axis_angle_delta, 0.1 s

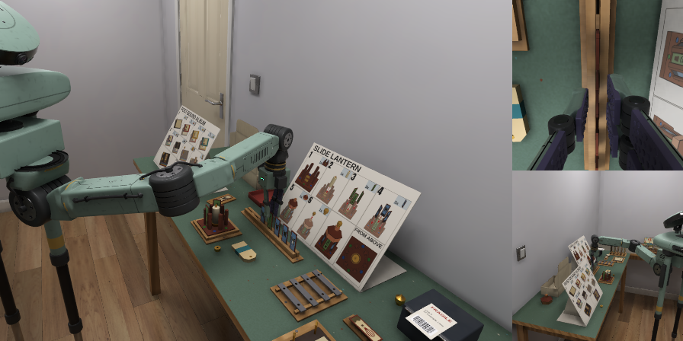R 775 271 907, 0 0 -100, 78 63 0, 16. Base. Camera 829 -654 1438, -11 91 -39, 99 15 6

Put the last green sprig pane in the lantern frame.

position: 0.0 0.0 0.0; gripper: 0.0
base: 0.0 0.0 0.0
